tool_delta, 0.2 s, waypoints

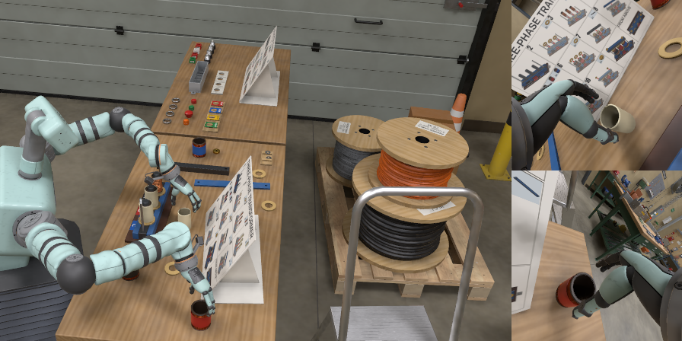R -84 1169 1006, 0 100 0, 65 0 -76, 81, tips 13 -8 104, 18 86 105, 4 86 105. L -178 1169 1424, 0 100 0, -94 0 33, 69, tips 12 2 104, 18 -80 105, 3 -80 105. Base. Camera 2085, 3 58 82, 100 -6 0

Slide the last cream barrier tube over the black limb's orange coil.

R501500500500500496500t500500500i500500500m500500500 L500499517500500500493t501495500i500505500m500505500
